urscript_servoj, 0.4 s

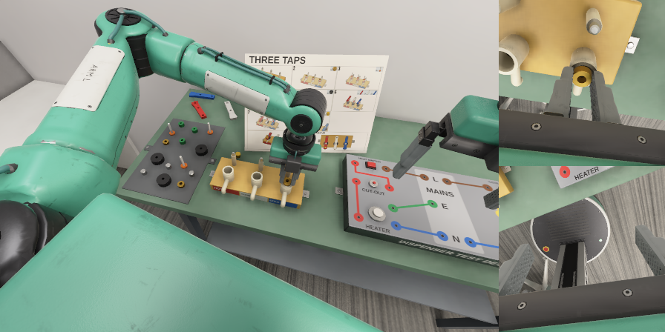R joints 114 45 -84 127 -63 97 -95, 395 -156 288, 0 0 -100, 0 -100 0, 110. L joints 98 30 -104 118 96 -78 97, 451 73 82, -7 0 -100, 19 -98 -1, 19. Torso joints 615. Base. Head 25 52. Camera 123 31 544, 55 26 -79, 43 -90 0
servoj([1.9836, 0.7841, -1.4683, 2.2231, -1.0977, 1.6973, -1.6564]) # right
rq_move(0) # right
servoj([1.7132, 0.5283, -1.8123, 2.0624, 1.6720, -1.3656, 1.6917]) # left
rq_move(210) # left
set_torso([0.615])
set_base([0.000, 0.000, 0.0000])
set_head([0.4407, 0.9080])

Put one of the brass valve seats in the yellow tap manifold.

servoj([1.7098, 0.5285, -1.8145, 2.0644, 1.6672, -1.3634, 1.6942]) # left
rq_move(215) # left
set_base([0.000, 0.000, -0.0003])
